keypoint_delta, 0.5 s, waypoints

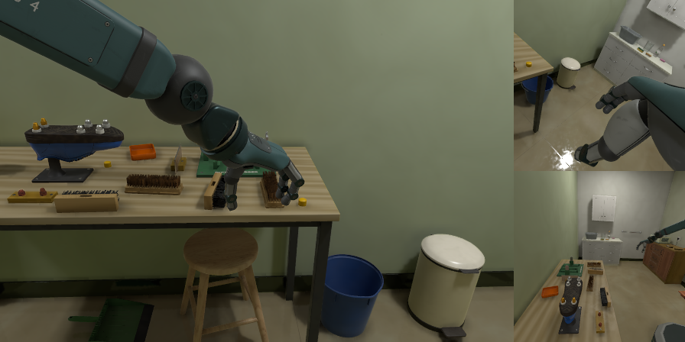R 7 274 514, -5 96 27, 95 -4 32, 68, tips 15 7 125, 21 88 126, 4 91 125. Base. Camera 522, 1 40 91, 100 -2 0

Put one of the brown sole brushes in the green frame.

R480619452497460601515474542t500497499i500503500m500499500
